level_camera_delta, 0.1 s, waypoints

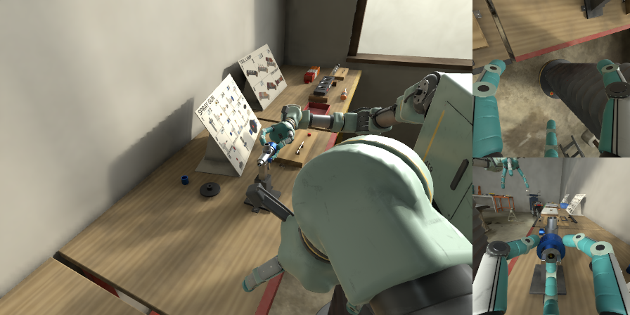R 90 479 742, -45 -1 -89, -80 45 40, 41, tips 0 -28 146, 25 14 146, -24 14 147. L 77 353 231, -2 92 39, 21 -37 90, 142, tips 0 82 147, 71 -41 147, -71 -41 147. Base. Camera 644, -3 57 82, 100 6 0

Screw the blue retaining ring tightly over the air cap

R500500499490500481484t500505498i492495497m508495496 L500500500499500500500 B500500500
